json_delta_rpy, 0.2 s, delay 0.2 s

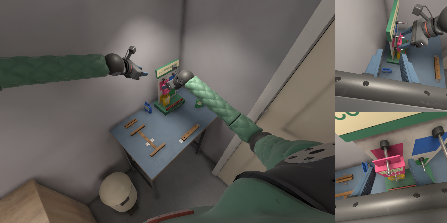R 879 -343 1021, 68 24 -70, 33 -94 0, 69. L 828 -178 1208, 44 -65 -61, -89 -37 -25, 36. Base. Head -23 49. Camera 139 -33 1693, 60 -25 -76, -39 -92 0

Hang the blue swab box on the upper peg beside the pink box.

{"right": {"position": {"x": -14.3, "y": 3.2, "z": -1.6}, "rotation": {"roll": -0.2, "pitch": 1.5, "yaw": -4.5}}}
